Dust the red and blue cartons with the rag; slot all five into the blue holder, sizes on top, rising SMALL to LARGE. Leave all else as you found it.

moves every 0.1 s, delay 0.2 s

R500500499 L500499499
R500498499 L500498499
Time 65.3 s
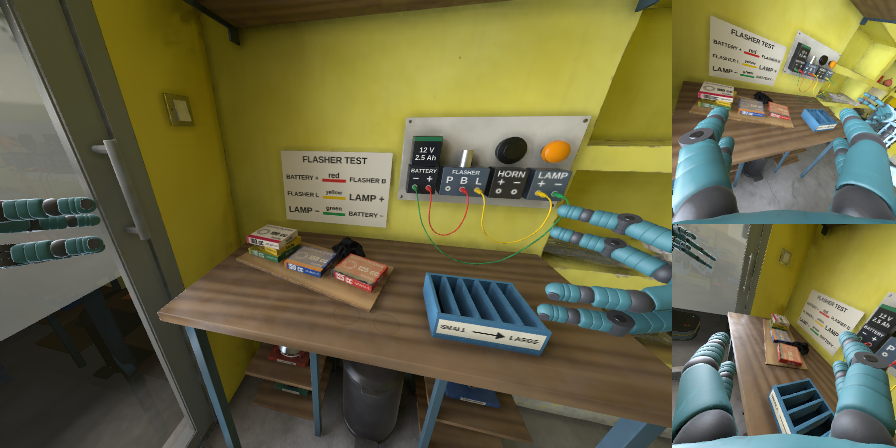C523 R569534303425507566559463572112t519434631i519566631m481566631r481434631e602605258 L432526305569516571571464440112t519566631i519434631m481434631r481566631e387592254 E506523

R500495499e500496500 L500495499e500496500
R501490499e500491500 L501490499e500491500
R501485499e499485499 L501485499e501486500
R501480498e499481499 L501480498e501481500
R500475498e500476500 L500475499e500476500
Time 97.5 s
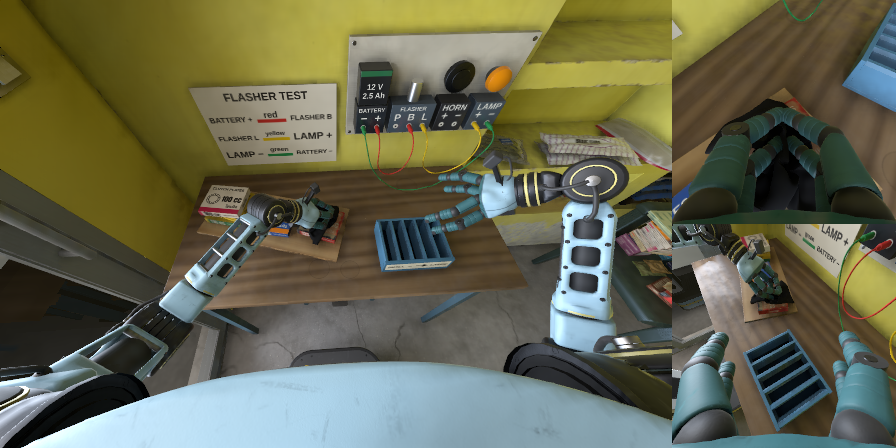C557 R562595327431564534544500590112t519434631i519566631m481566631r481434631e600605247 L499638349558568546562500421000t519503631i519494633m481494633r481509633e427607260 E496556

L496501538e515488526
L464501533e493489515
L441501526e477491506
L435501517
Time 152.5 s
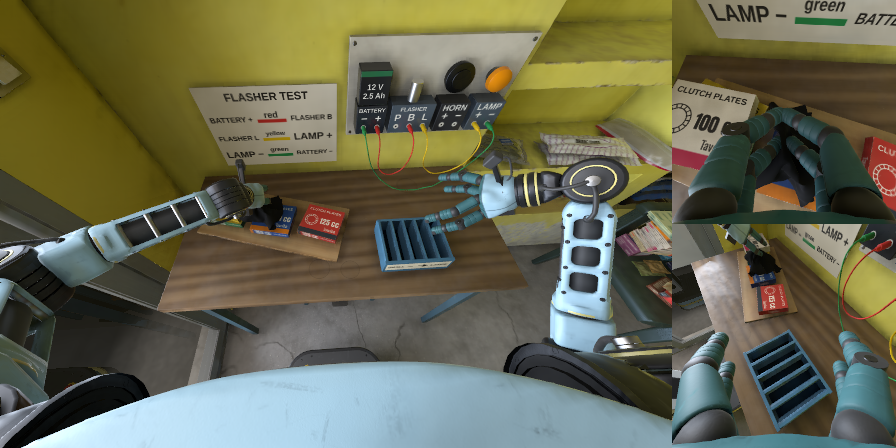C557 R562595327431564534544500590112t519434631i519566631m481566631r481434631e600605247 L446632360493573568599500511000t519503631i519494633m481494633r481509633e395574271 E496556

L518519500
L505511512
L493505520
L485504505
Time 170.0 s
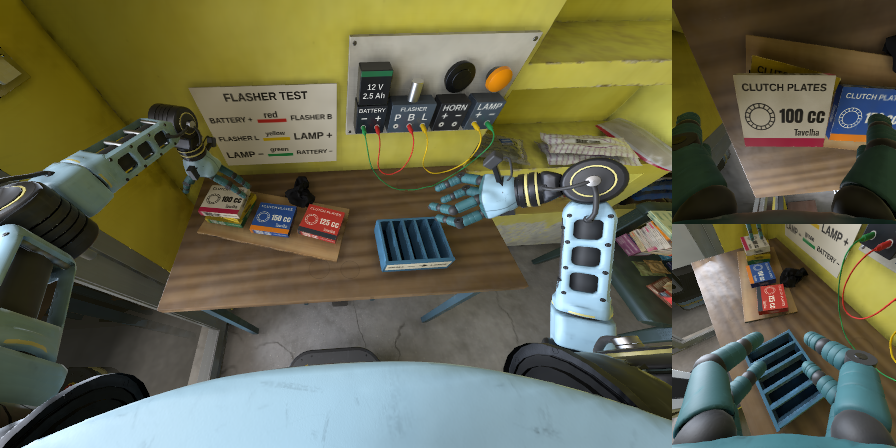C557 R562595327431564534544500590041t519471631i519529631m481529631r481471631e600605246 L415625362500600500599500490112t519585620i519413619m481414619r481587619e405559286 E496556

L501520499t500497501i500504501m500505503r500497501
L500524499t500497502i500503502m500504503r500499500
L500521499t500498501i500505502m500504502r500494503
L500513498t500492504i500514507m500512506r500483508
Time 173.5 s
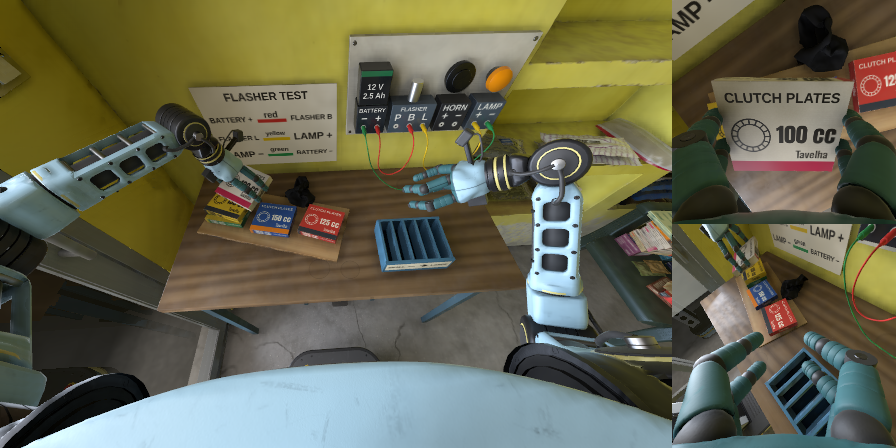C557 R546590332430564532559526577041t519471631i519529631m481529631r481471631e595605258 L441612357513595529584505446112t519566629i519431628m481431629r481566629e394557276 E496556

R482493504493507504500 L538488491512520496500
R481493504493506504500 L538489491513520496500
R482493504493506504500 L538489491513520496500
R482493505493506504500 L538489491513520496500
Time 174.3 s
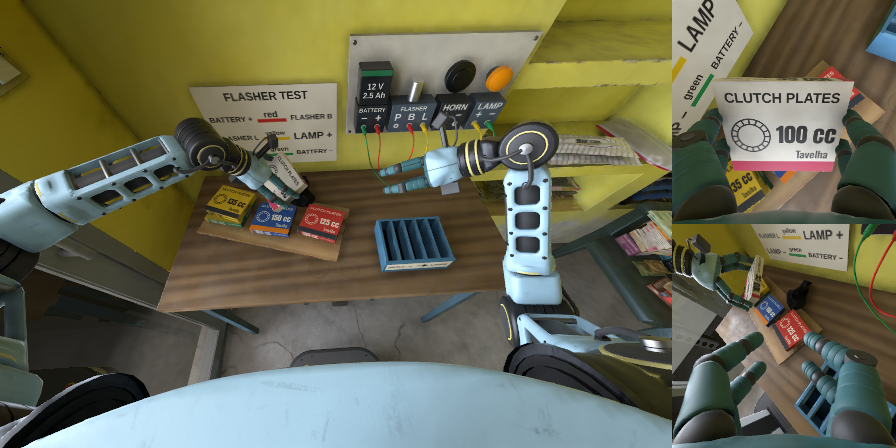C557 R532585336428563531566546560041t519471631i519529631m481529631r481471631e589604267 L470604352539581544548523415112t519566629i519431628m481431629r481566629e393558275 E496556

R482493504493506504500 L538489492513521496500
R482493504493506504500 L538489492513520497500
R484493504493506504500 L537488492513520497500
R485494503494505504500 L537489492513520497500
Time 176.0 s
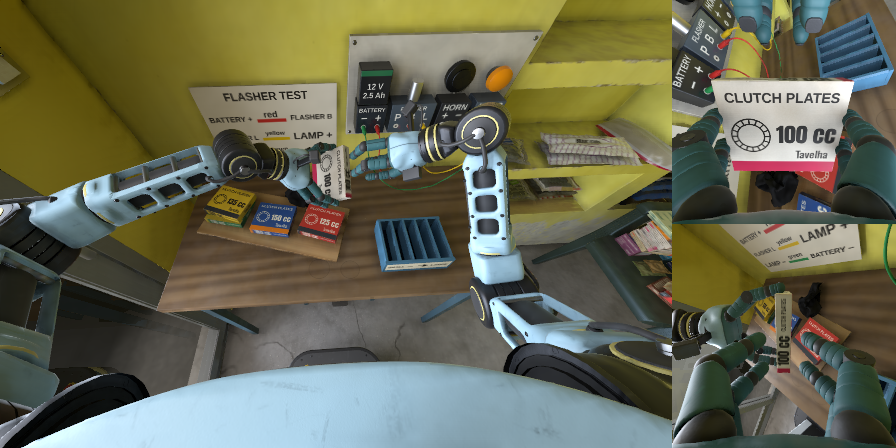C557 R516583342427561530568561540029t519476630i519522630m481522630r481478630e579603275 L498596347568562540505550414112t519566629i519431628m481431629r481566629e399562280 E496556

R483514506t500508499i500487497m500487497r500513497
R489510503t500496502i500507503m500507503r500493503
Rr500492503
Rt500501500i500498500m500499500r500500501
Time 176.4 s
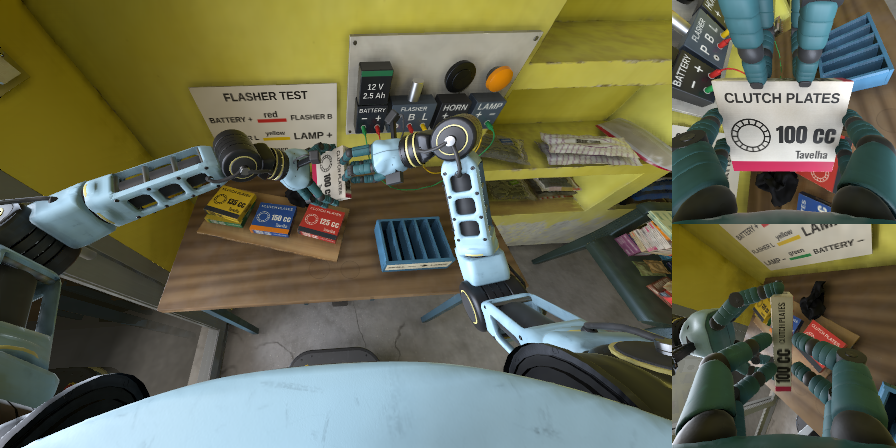C557 R511588344426561530568562540020t519480630i519517630m481517630r481483629e576604275 L498597348568562540505550414112t518566629i519431628m481431629r481566629e399562280 E496556

Rt500505499i500492498m500492498r500508498
R500499499t500507498i500489497m500489497r500511497
Rt500506498i500491497m500491497r500511496
Rt500507498i500491497m500491497r500512496
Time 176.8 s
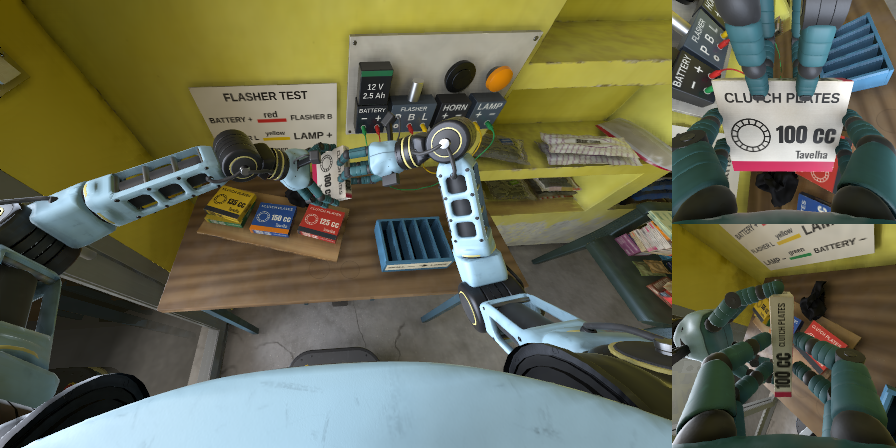C557 R510589345427561530568562539018t519481630i519516630m481515630r481481630e576604275 L498596347568562540505550414112t519566629i519431628m481431629r481566629e399562280 E496556

Ri500489497m500490497r500514496
Rt500508498i500488496m500488496r500515495 Lt500478505i500533506m500533506r500470505
Rt500508497i500487495m500487495r500515494 Lt500493503i500511504m500511504r500490503
Rt500509497i500485494m500486495r500517494 Lt500501500i500499500m500499500r500501500
Rt500510496i500484493m500484493r500518493 Lt500503500i500497500m500497500r500503500
Rt500510496i500483492m500483493r500519492 Lt500504499i500496498m500496498r500504499
Rt500511496i500482492m500482492r500520492 Lt500514492i500488492m500488492r500513492
Rt500512496i500481491m500481491r500521491 Lt500512492i500490493m500490493r500511493
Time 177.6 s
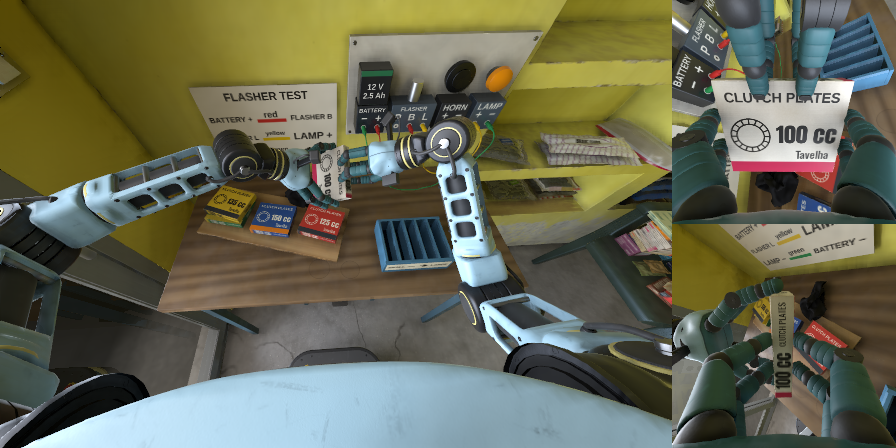C557 R510589345427561530568562539016t519482630i519515630m481515630r481483630e576604275 L498596347568562540505550414112t519569629i519427628m481428628r481570629e399562280 E496556

Rt500512495i500480490m500480490r500522490 Lt500507495i500495496m500495496r500507495
Rt500513495i500479490m500478490r500523490 Lt500500499i500501500m500501500r500501499
Rt500514494i500478489m500478489r500524488 Lt500498502
Rt500515494i500477489m500477489r500525488
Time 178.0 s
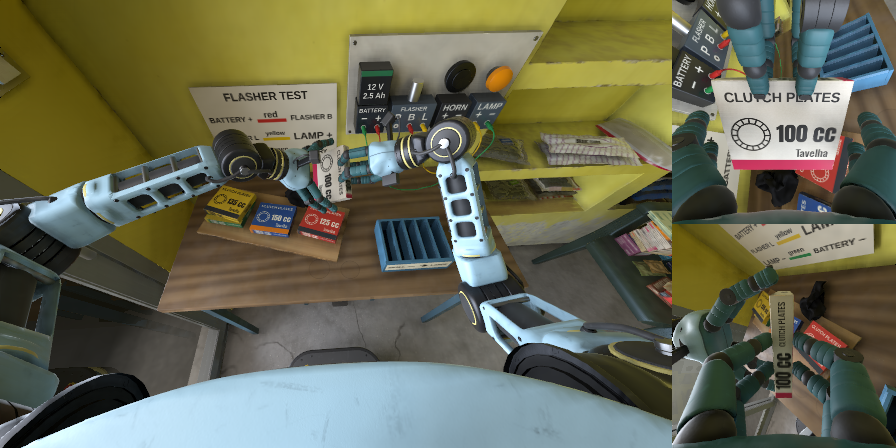C557 R510589345427561530568562539016t519483630i519515630m481515630r481483630e576604275 L498596347568562540505550414112t519579622i519420622m481421622r481579623e399562280 E496556

Ri500476488m500476488r500526487 Lt500499501i500501501m500501501
Rt500516493i500474486m500474486r500527486 L499498498
Rt500517493m500473486r500528485 L491491493
R502498498t500518492i500472485m500472485r500530484 L480483488500499500500
R510492494500500498500 L468482488497494501500e478486481
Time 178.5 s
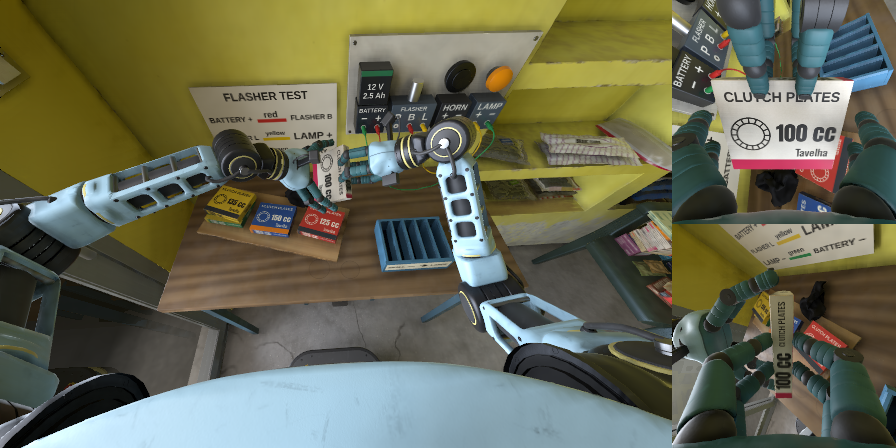C557 R510589345427561530568562539015t519483630i519515630m481515630r481483630e576604275 L498595347568562540505550413112t519578624i519421623m481421623r481579623e398562279 E496556

R519486489498500496500t500519492i500470483m500470483r500531483 L461488491493489501500e478486479
R524485486495502491500t500520491i500470482m500469482r500532482 L460498497490485502500
R525490486492503486500i500469481m500468481r500533481e517483516 L464506502488483503500
R524494486491504483500t500521490i500468480m500468480r500534480e522477520 L466511506487481503500
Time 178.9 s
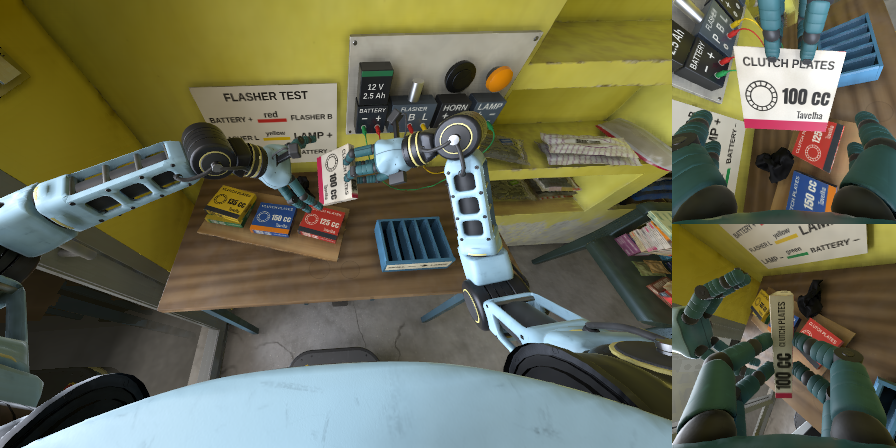C557 R515586342430565529571560538015t519483630i519514630m481515630r481483630e579603276 L485591344563565543514545412112t519578623i519421623m481421623r481579623e391558273 E496556

R522496487490505481500t500522489i500467479m500467479r500535478e525473521 L467513508487481503500
R522496486489505481500i500466478m500466478r500536478e525469521 L467513508487480503500
R522496486489505480500t500523488i500465477m500465477r500537476e522468520 L468513507488481504500i500501500
R522496486489505481500e519468518 L468513507488481504500r500499501
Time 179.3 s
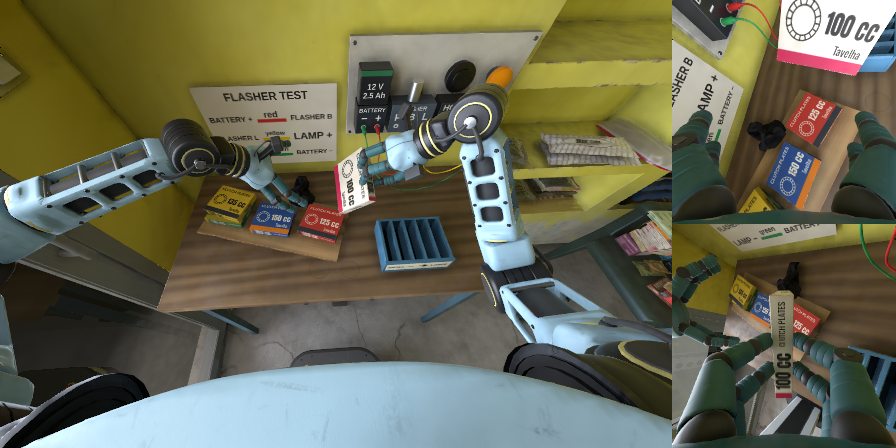C557 R524585337450583523586545526015t519483629i519514630m481514630r481483630e586594282 L472596347549575545536530411112t519578623i519421623m481421623r481579623e389556270 E496556

R522497486489505481500e517467517 L468513507488481504500
R522497486489505481500e518464516 L468513508487480503500
R522497486489505480500e521458515 L468513508487480503500
R522497486489505480500e522452513 L468513508487480503500
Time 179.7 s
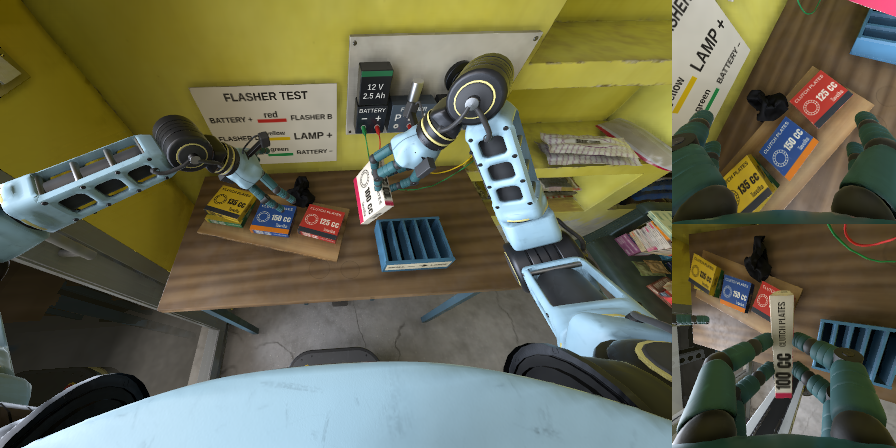C557 R531584333468594516594529517015t519483629i519514630m481514630r481484630e593583288 L462600350538582543552520417112t519578623i519422623m481421623r481578624e388556270 E496556

R522498487489505481500e521450510 L468513507488481504500
R521504488490505483500e517459505 L468513507488481504500
R518512490492505486500e513472501 L468513508488481504500
R511519493495503491500e510484498 L467513508487481504500
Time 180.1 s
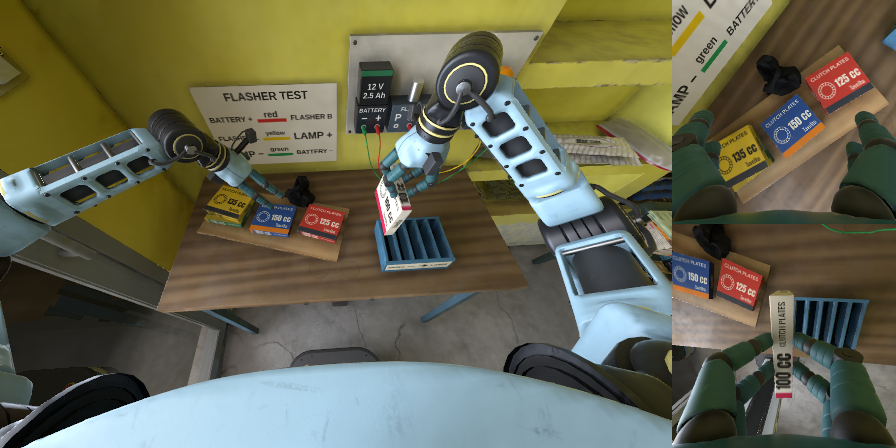C557 R539585328492600505599508509015t519483629i519514630m481514630r481484630e600567292 L450605353525589537570510429112t519578623i519422623m481421623r481578624e389555271 E496556

R506523496e509491496 L467513508487481504500
R502517498e505496497 L468513508487481504500
Re503498498 L468513508488480504500i500498499r500499500
L468513508488480503500t500497502i500503502m500505503r500494503
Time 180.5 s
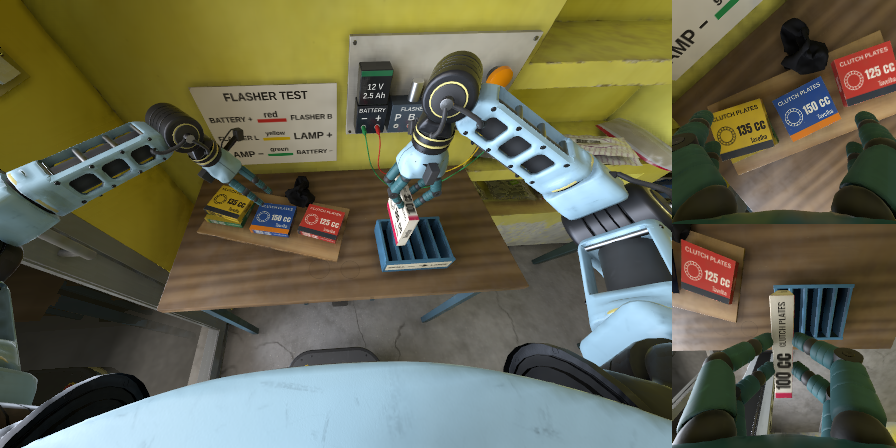C557 R542592327500600500600500506015t519483629i519514630m481514630r481484630e604563290 L438611355514595527584503446112t519578623i519422623m481421623r481578624e392555274 E496556

R500500498500500500500 L467513508488481503500t500499501i500500501m500501501r500500501
L467513508488481504500t500497501i500503501m500504502r500496502
L468513508488481504500t500501499i500499500m500499499r500502499
L468515508488481504500
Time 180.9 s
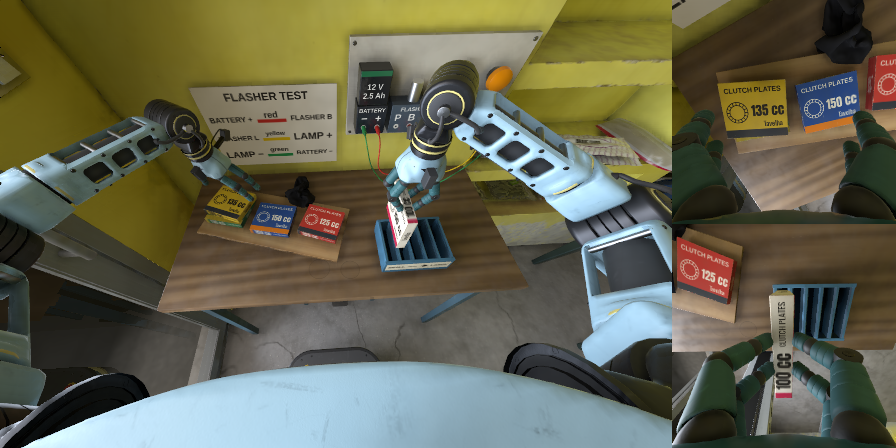C557 R542593327500600500600500506015t519483629i519514630m481514630r481484630e604563290 L425616359505599513595499470112t519576625i519424624m481424625r481575625e396556279 E496556

L470517508489482504500m500498499
L478522505492487503500t500501500r500502499
Rt500522490r500537477 L488524502496493502500
L495519499
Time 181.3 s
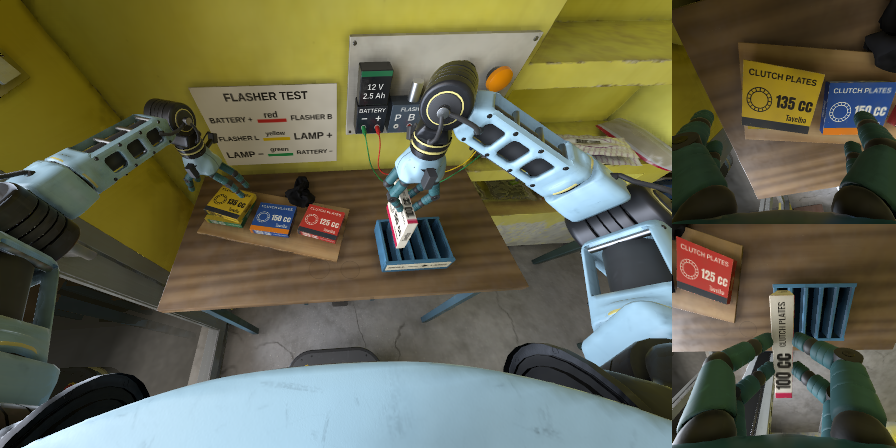C557 R541593326500600500600500507015t519483629i519514630m481514630r481484630e604563290 L416622361501600501599499488112t519578624i519422624m481423624r481577624e404557285 E496556

hold
hold
hold
hold
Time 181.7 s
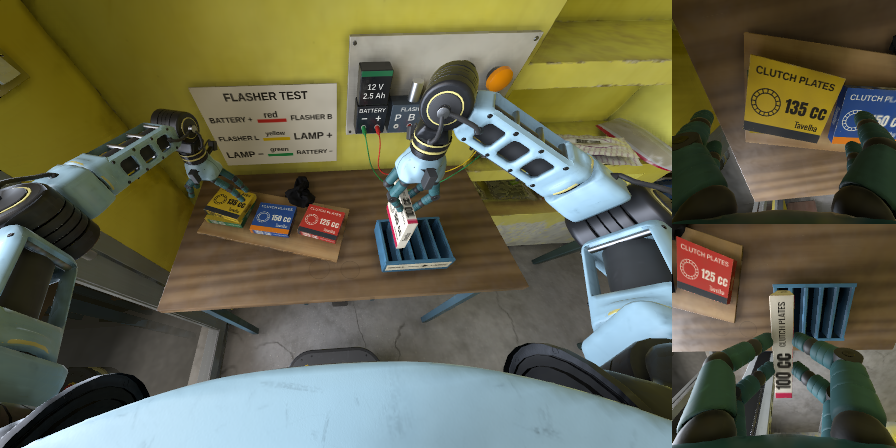C557 R542593326500600500600500506015t519483629i519514630m481514630r481484630e604563290 L415627361500600500599500490112t519578624i519422624m481422624r481578624e405559286 E496556

hold
L501499499
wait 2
R500506499502500500500e504497498 L503506501500507500500
R500514499504500501500e507496495 L505514503500513500500
R501522497506500501500e511498491 L507522505500517500500
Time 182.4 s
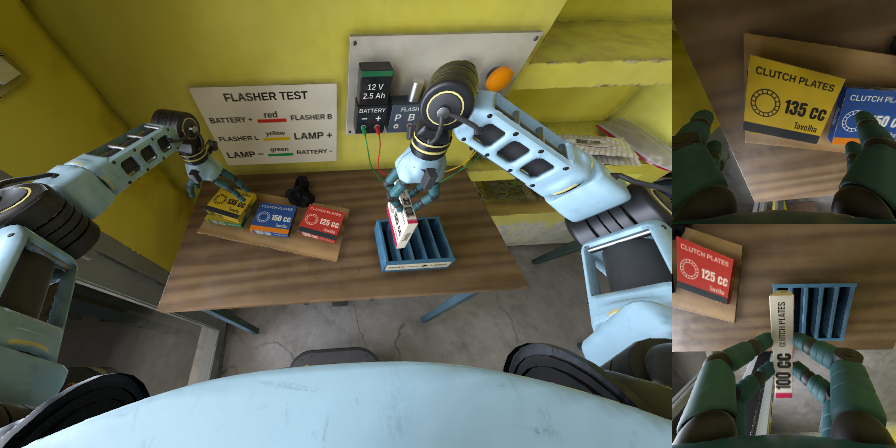C557 R541594327500600501600500506015t519483629i519514630m481514630r481484630e604563290 L415628362500600500599500486112t519578624i519422624m481422624r481578624e406559286 E496556

R502525494507500501500e510505489 L506526505500516500500
R501525492507500501500e509507489 L505528503501512500500
R501524492506500501500 L502527500t500494504i500506504m500504503r500495504
R500521494 L501519499
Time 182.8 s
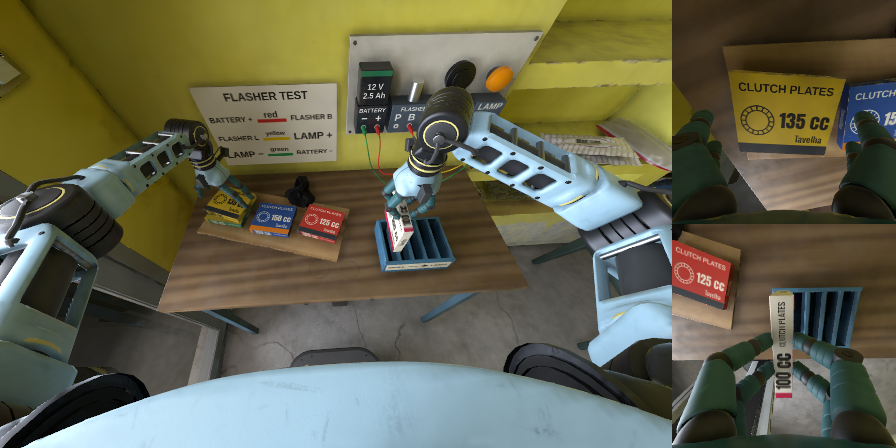C557 R541602326499600508600500506015t519483629i519514630m481514630r481484630e608564286 L417636364500600499595500470112t519578624i519422624m481422624r481578624e412563289 E496556

R500517497502500500500 Lt500494504i500506504m500505503r500494504
R500513498 Lt500494503i500506503m500505503r500492504
R500510499 Lt500494503i500501500m500505503r500492503
R500507497499500500500 Lt500498501i500503501m500501500r500496501
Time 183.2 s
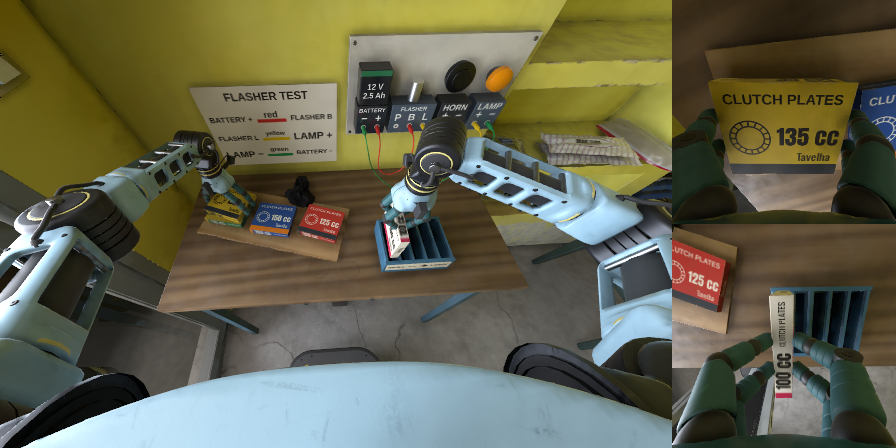C557 R542608325499599512600500506015t519483629i519514630m481514630r481484630e610566284 L417641364500600500595500468112t519572628i519427627m481427627r481572628e414566289 E496556

R500505497498500500500 Lt500487504i500521507m500518506r500480506
R500505499497500500500 Lt500475506i500541509m500537508r500462507
R500506501496500500500 Lt500466506i500555506m500552506r500447505
R500510504495500500500
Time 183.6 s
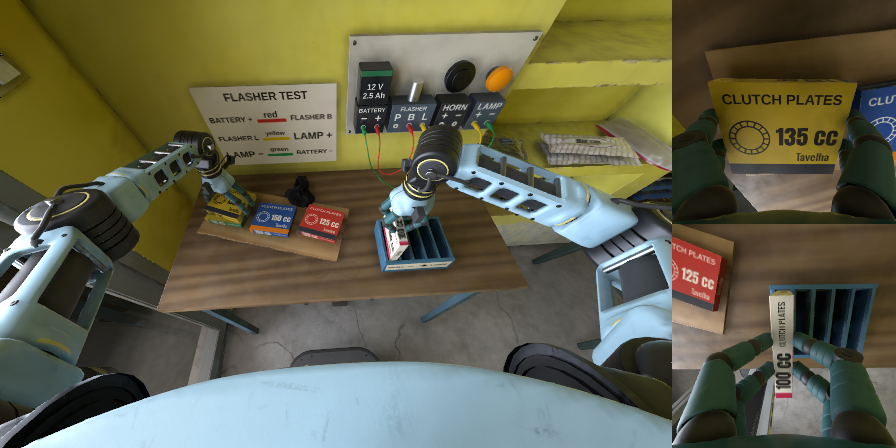C557 R542611324499600509600500506015t519483629i519514630m481514630r481484630e609567284 L417641364500600500595500468112t519567630i519429628m481429628r481567630e414566290 E496556

R499514506494500499500
R499519507495500499500 Lt500469505i500553505
R499520506496500500500
R499519504497500500500m500464476
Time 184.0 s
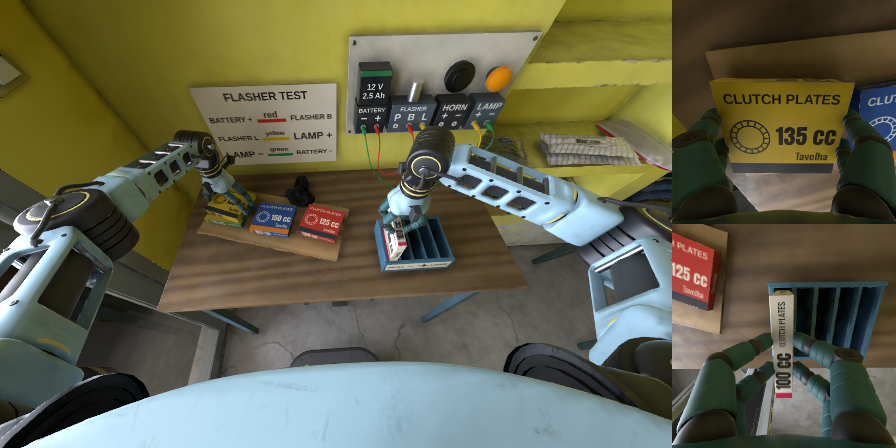C557 R542617327500600502600500506015t519483629i519514630m481514630r481484630e607568286 L417641364500600500595500468112t519566630i519430628m481430628r481566630e414565290 E496556

R500517502
R500514500
R500509500
R499504499
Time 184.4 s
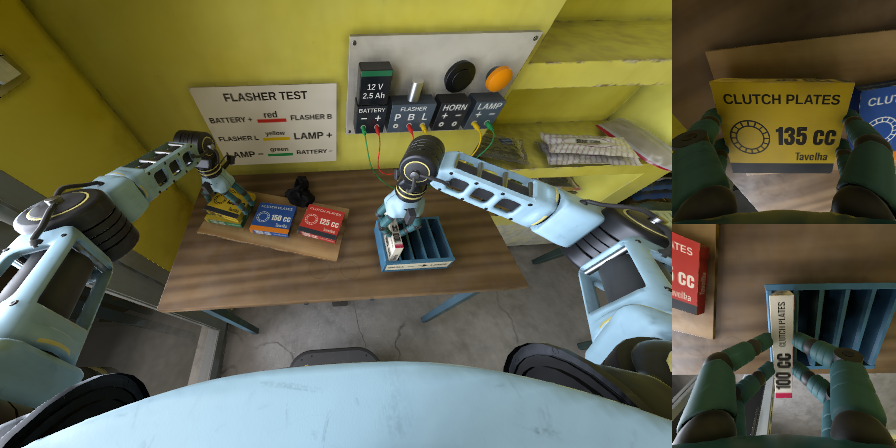C557 R541623327500600500600500506015t519483629i519514630m481514630r481484630e606571286 L417641364500600500595500468112t519566630i519430628m481430628r481566630e414565290 E496556

R499501499
hold
hold
R500501499t500511496i500480491m500480491r500521491 L500486498
Rt500499500i500499500m500501500r500500501 L501471498
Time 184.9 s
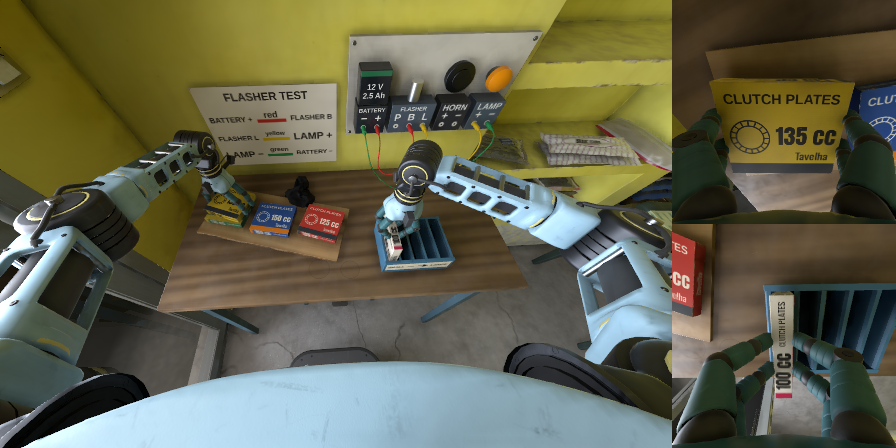C557 R541624328500600500600500506015t519483629i519514630m481514630r481484630e606571286 L417641364500600500595500468112t519566630i519430628m481430628r481566630e414565290 E496556

Rt500499500i500501500m500501500r500499500 L508457497503504499500
R500499499 L517453494505508498500
R500491499 L527460492509513497500
R500480499t500500499i500500499m500500499r500500499 L535469490511516496500
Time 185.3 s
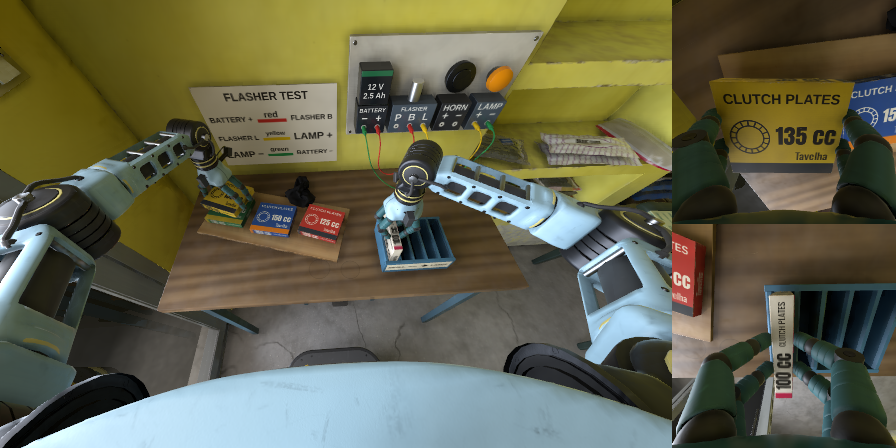C557 R542623327500600500600500506020t519481630i519517630m481517630r481481631e606571285 L421627363501600505593501462112t519566630i519430628m481430628r481566630e407560287 E496556

R500468499t500499499i500500499r500500499 L539478489512518495500
R500461499500500501500t500497500i500502500m500502500r500498500 L541482488513519494500
R498460500501499503500t500497501i500505501m500505501r500496500 L542483488513519494500
R495460502503499506500t500496502i500507501m500507501r500495501 L542484489513519494500
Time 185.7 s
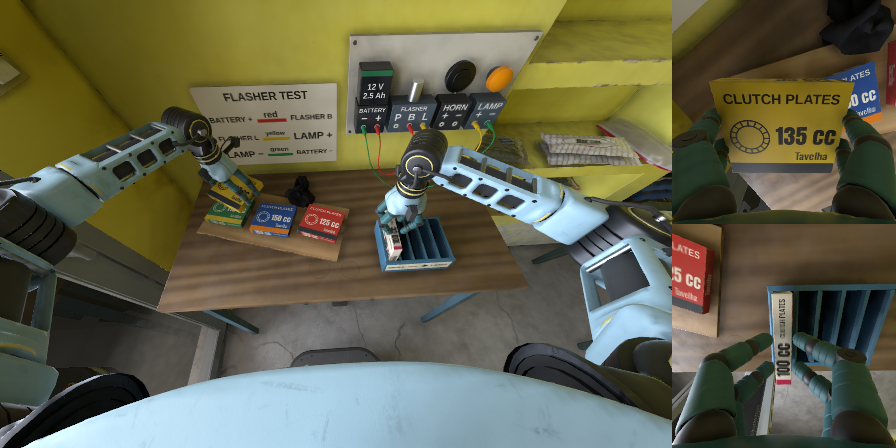C557 R541615327499600500600501506021t519480629i519517629m481517629r481481630e606568286 L432620361507598517584503446112t519566630i519430628m481430628r481566630e399558281 E496556

R492464504505498510500t500497501i500506501m500506501 L542484489513519494500t500470505m500550505r500452504
R490469506507497513500t500497501i500505501m500505501r500496501 L541485489513519495500
R488475506508496514500 L542484489514519495500
R487480507509496515500t500498500 L541484489514519494500
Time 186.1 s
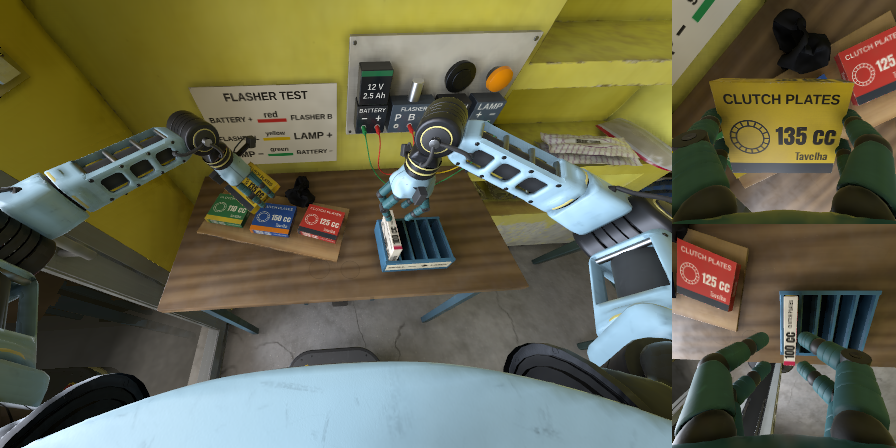C557 R539602329489599505599510509031t519476631i519524631m481524631r481476631e608564286 L447615358518594529571508430112t519566630i519430628m481430628r481566630e395558277 E496556

R487483507509496516500i500502500m500502500 L541484490514519494500
R486484507509495517500t500498500r500498500 L541485490513520494500e499500499
R487484507510495517500 L541485490513519495500
R487484508510496516500i500502500m500502500 L541485490513519495500
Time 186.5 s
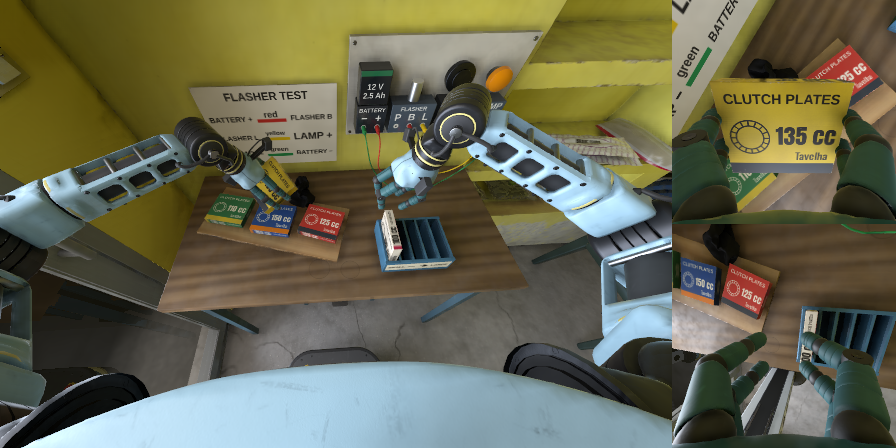C557 R533594333468593516594529517036t519474631i519526631m481526631r481474631e611564283 L463609354533586539551518416112t519566630i519430628m481430628r481566630e394559276 E496556

R487484507509496516500t500499500i500501500m500501500 L540484490514519495500
R486484507509496516500t500499500i500501500m500501500r500499500 L540484490514519494500
R486484507509496517500i500501500m500501500 L540485490514519494500
R486485507509496517500t500499500r500499500 L540485490513519495500
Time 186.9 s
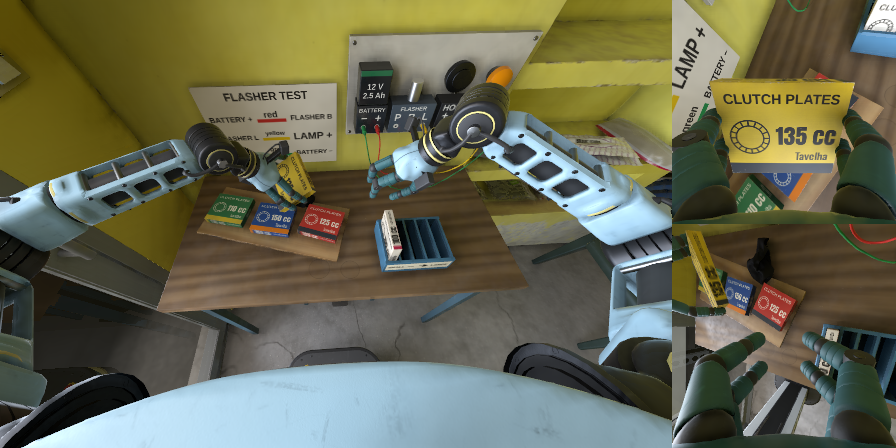C557 R527589336450584523586544526038t519473631i519527631m481527631r481473631e614565280 L477604352547577543533530411112t519566630i519430628m481430628r481566630e394559276 E496556

R486485507509496516500i500501500m500501500r500499500 L541485490513520495500
R487485507509496516500t500499500i500501500m500501500r500499500 L540485491513519495500
R488486507509496515500i500501500m500501500r500499500 L537486491513518495500
R489488506508497513500 L531488492511515495500i500554505m500551505r500453504
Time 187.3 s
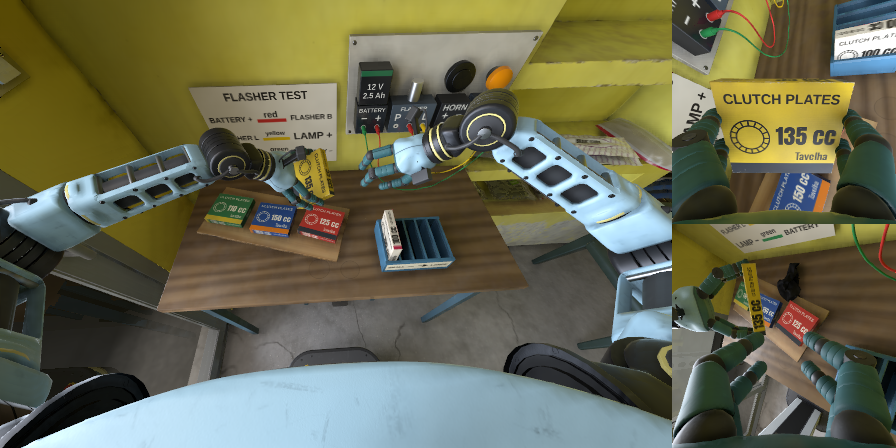C557 R523584338436572528576555534040t519472631i519528631m481528631r481472631e615567277 L490600349560568542516541410112t519566630i519430628m481430628r481566630e397561278 E496556

R492492503 L521491494507510497500
R496496501503499504500
hold
L500499498501500499500
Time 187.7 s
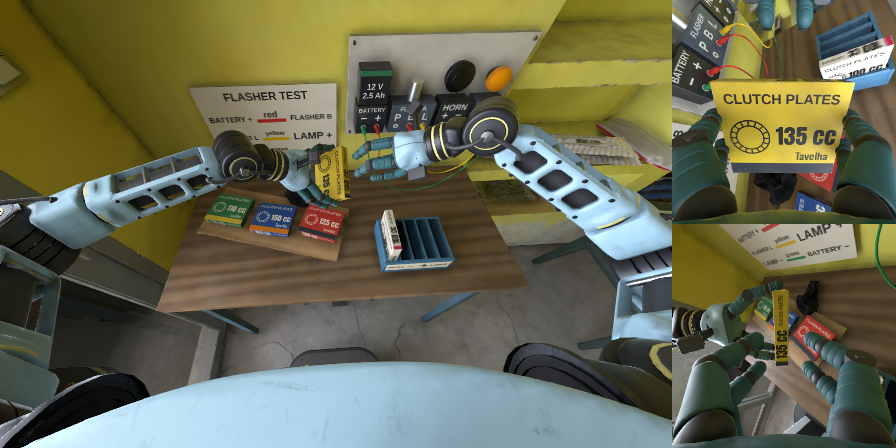C557 R520581340427562530568561540041t519471631i519528631m481528631r481471631e616568276 L499596347568562540505550413112t519566630i519430629m481431628r481566630e399562280 E496556

hold
hold
L499499499500500500500
hold
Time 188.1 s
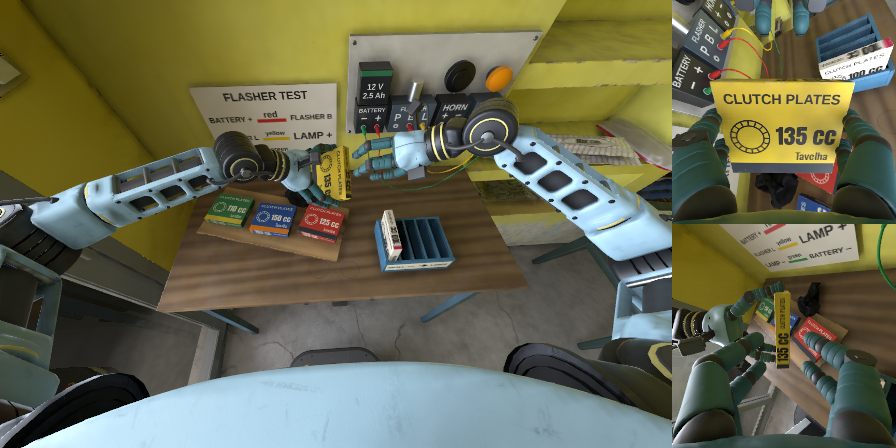C557 R520581340427561531568561540041t519471631i519528631m481528631r481471631e616568275 L499596347568561540506550414112t519566630i519430629m481431628r481566630e399563280 E496556

hold
hold
R493505501500500501500t500502500i500496500m500497500r500504500 L500499498
R486511504t500507499i500489498m500489498r500511498
R481515507t500504500i500494499m500494499r500506499
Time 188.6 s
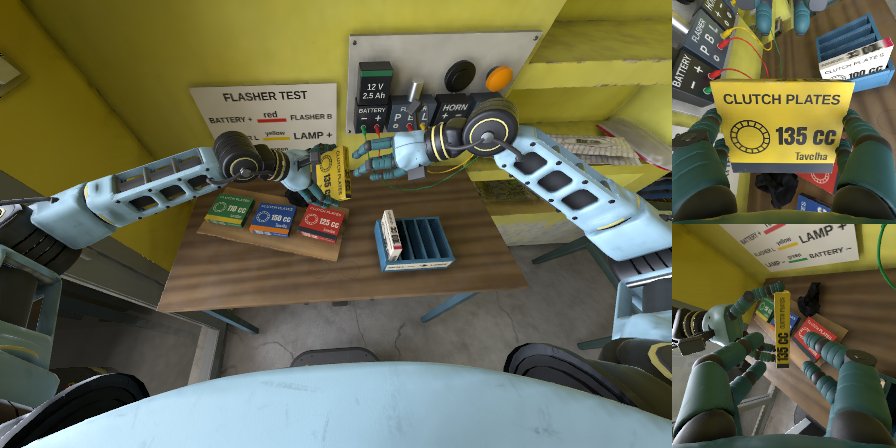C557 R519581340427561531568561540040t519472631i519528631m481528631r481472631e615569276 L499596347568561540506550414112t519566630i519430629m481431628r481566630e399562280 E496556

R479516508t500512497i500482495m500482495r500518495
R480516507500500500500t500502500i500496500m500497500r500504500 Li500555504r500454504
R483514506t500508498i500488497m500488497r500512497
R489509503t500496502i500509503m500508503r500491503
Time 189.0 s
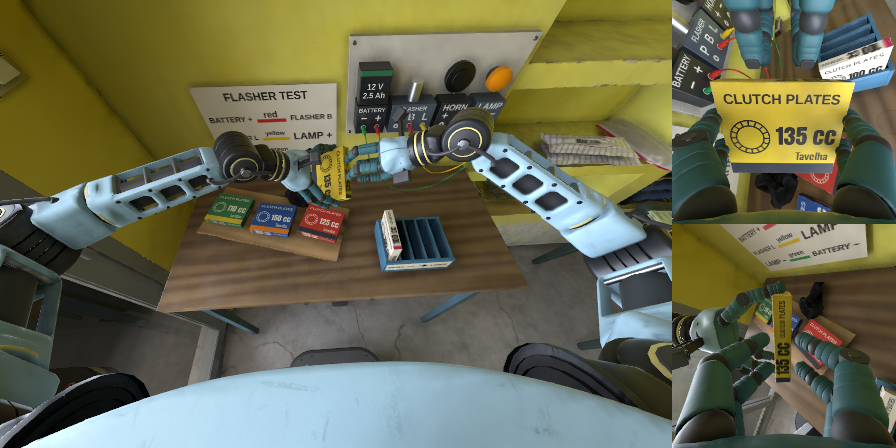C557 R512587343426561530567562540017t519481629i519515628m481515628r481485629e611573280 L499596347568561540506550414112t519566630i519430629m481431628r481566630e399562280 E496556

Rr500490503
R496503500500500500500t500501501i500505502m500506502r500498503
Rt500504501i500502501m500502501r500496502
Rr500499500
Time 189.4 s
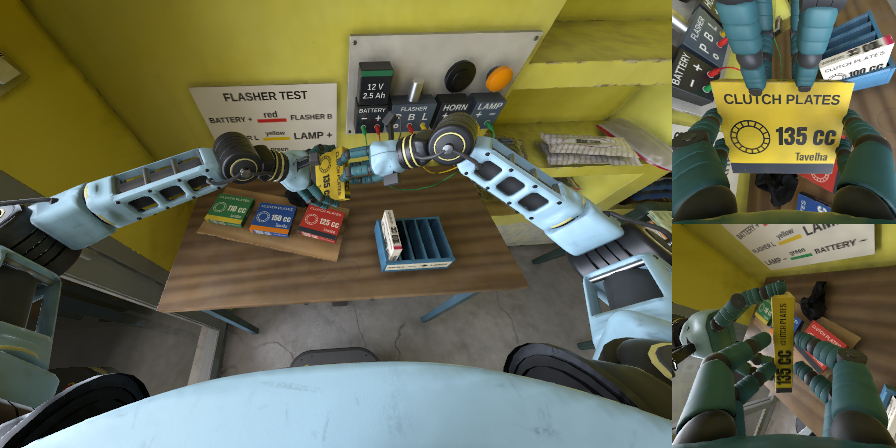C557 R510589344426561530567562540026t519479631i519521631m481521631r481480631e608574281 L499596347568561540506550414112t519566630i519430629m481431628r481566630e399562280 E496556

Rt500503499i500493498m500493498r500507498
Rt500514493i500477490m500477490r500524490
Rt500523488i500464480m500465481r500536480
Rt500525486i500464477m500465478r500538476
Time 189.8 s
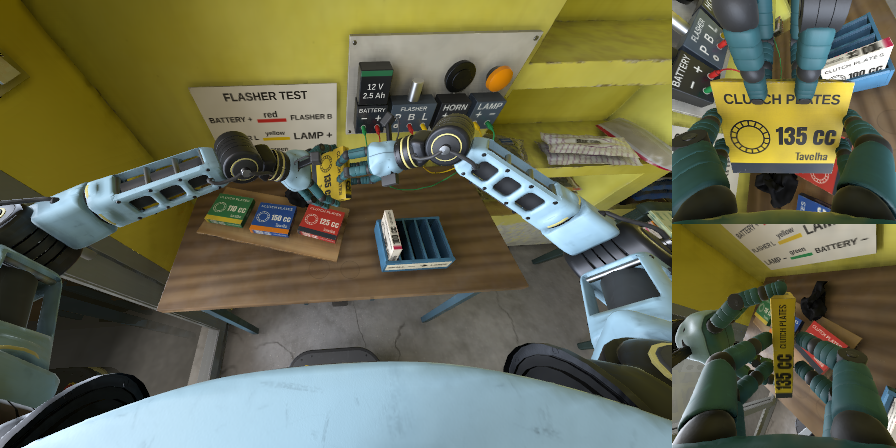C557 R509589345426561530567562540017t519483631i519517630m481517630r481483630e608574281 L499596347568561540506550414112t519566630i519430629m481431628r481566630e399562280 E496556

Rt500524487i500465478
Rr500536477
Rt500523488
Lt500485504i500528507m500525506r500477505
Lt500499500i500501500m500501500r500499500
Lt500502500i500498499m500498499r500502500
Lt500503499i500496497m500496497r500503499
Lt500511494i500490494m500489494r500510494
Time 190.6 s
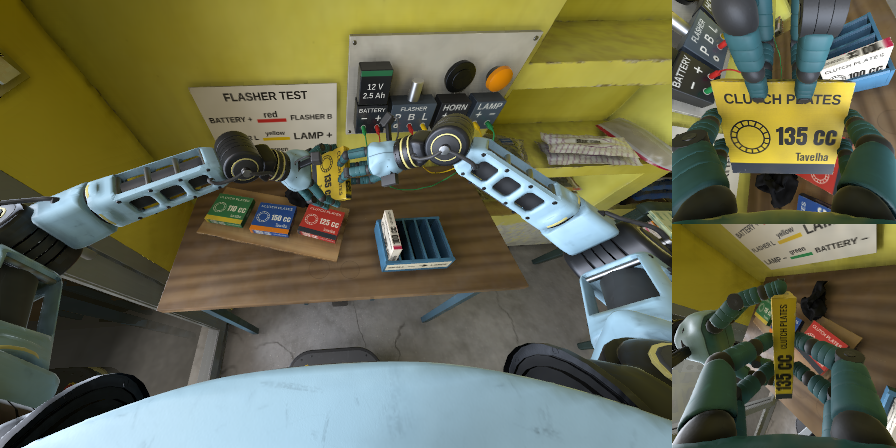C557 R509589345426561530567562540015t519485629i519516630m481515629r481484630e608574282 L499596347568561540506550414112t519569629i519428628m481428627r481569629e399562280 E496556

Lt500513492i500486491m500485491r500512492
Lt500509494i500492495m500490494r500508494
Lt500502498i500500499m500499499r500503498
L495495496t500499501i500504502m500505503
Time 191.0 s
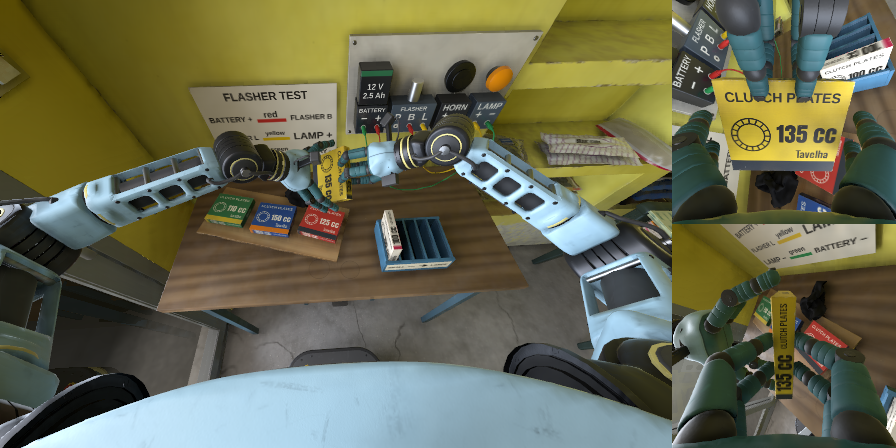C557 R510589345426561530567562540015t519485629i519516630m481515629r481484630e608574281 L499596347568561540506550414112t519580622i519417621m481417620r481579623e399562280 E496556

L486487490t500498501
R506495496 L477483487498497501500t500499501
R517488492499500499500 L470485487495492501500i500501501
R529485488497502495500 L471494491491487502500t500499501i500501501m500503502r500497502
